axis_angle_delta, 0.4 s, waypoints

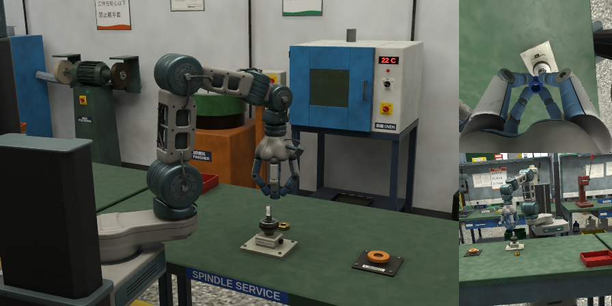R 394 -322 171, 0 0 -100, -23 97 0, 23, tips 0 -20 157, 20 0 158, 0 22 157, -22 0 157. Base. Camera -1013 -762 678, 89 37 -26, 37 -93 -2

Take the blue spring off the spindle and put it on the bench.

position: 5.8 -6.3 -3.0; rotation: 0.62 0.77 0.16 0.1; gripper: 0.9; thumb: 0.0 1.0 -0.5; index: -1.7 0.0 -0.8; middle: 0.0 -1.4 -0.6; ring: 1.4 0.0 -0.7
base: 0.0 0.0 -0.1
